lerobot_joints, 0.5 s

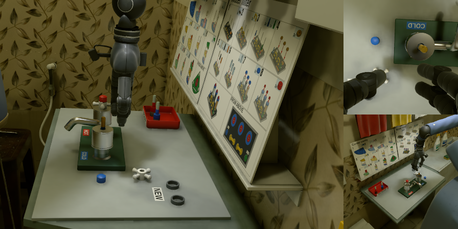R joints 133 32 -114 124 -70 30 74, 598 -109 161, -1 0 -100, -27 96 0, 44, tips 0 -33 176, 15 33 178, -15 33 178. Torso joints 505. Camera 816 -1072 510, -9 94 -33, 99 13 10
{"j1.pos": 133.2, "j2.pos": 32.0, "j3.pos": -114.2, "j4.pos": 124.2, "j5.pos": -70.0, "j6.pos": 30.0, "j7.pos": 73.7, "grip.pos": 29, "thumb_x.pos": 0.0, "thumb_y.pos": -33.2, "thumb_z.pos": 176.2, "index_x.pos": 15.2, "index_y.pos": 33.4, "index_z.pos": 177.8, "middle_x.pos": -15.2, "middle_y.pos": 33.3, "middle_z.pos": 177.8, "t1.pos": 505.3}

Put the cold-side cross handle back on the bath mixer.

{"j1.pos": 126.7, "j2.pos": 32.0, "j3.pos": -119.8, "j4.pos": 118.5, "j5.pos": -68.1, "j6.pos": 22.6, "j7.pos": 67.6, "grip.pos": 32, "thumb_x.pos": 0.0, "thumb_y.pos": -36.5, "thumb_z.pos": 176.8, "index_x.pos": 15.2, "index_y.pos": 34.7, "index_z.pos": 178.3, "middle_x.pos": -15.2, "middle_y.pos": 34.6, "middle_z.pos": 178.4, "t1.pos": 505.1}
